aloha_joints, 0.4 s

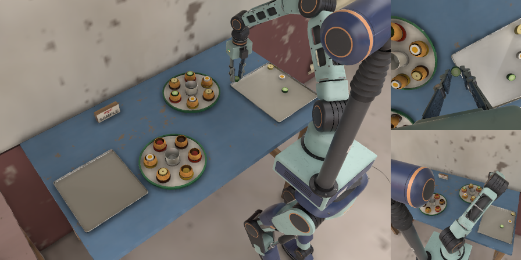R joints 33 46 33 91 -30 52 23, 569 -104 96, 1 -1 -100, -22 -97 0, 29. Torso joints 379. Base. Camera -358 866 1217, 52 -41 -75, -63 -78 -1
[0.581, 0.799, 0.576, 1.581, -0.523, 0.910, 0.406, 0.21, 0.379, 0.000, 0.000, 0.000]

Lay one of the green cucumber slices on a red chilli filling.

[0.412, 0.751, 0.563, 1.668, -0.502, 0.865, 0.586, 0.21, 0.379, 0.000, 0.000, 0.000]
